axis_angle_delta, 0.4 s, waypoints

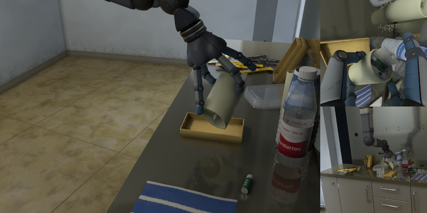R 368 17 128, 54 3 -84, 61 -71 36, 67, tips 0 -35 146, 91 0 145, -1 47 146, -96 0 143. Base. Camera 426 -739 453, -26 85 -45, 96 29 -2

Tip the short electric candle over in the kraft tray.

position: 1.8 0.1 0.1; rotation: 0.55 -0.09 -0.83 38.4; gripper: 5.2; thumb: 0.0 2.2 -0.9; index: 0.0 0.0 0.0; middle: 0.0 -3.3 -1.0; ring: -0.5 0.0 -0.3
base: 0.0 0.0 0.0
